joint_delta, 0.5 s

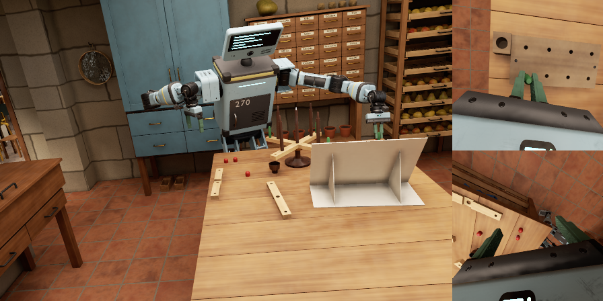R joints 12 87 26 135 99 -103 -65, 313 -395 1027, 0 0 -100, -94 -34 0, 110. L joints 94 55 -71 57 -90 65 151, 642 499 894, 36 -18 -92, -45 -89 0, 13. Torso joints 437. Base. Camera 2060 -695 1567, -90 23 -36, 29 95 -11

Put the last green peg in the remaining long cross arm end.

R500499500500500500500500 L579577536673547661465487 B500500500
